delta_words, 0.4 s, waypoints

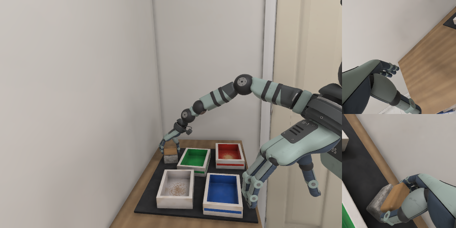R -34 480 1055, -1 100 0, -100 -1 1, 65, tips 13 0 104, 18 78 105, 3 79 105, -10 79 102. L 154 217 305, 0 100 0, 100 0 -3, 81, tips 13 10 103, 18 -89 104, 3 -89 105, -11 -90 102. Base. Camera 547, -2 26 96, 100 7 0

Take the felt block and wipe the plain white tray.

R right 0 close 18t500515500i500492501m500495500r500494500 L tipaway 0 B500500500
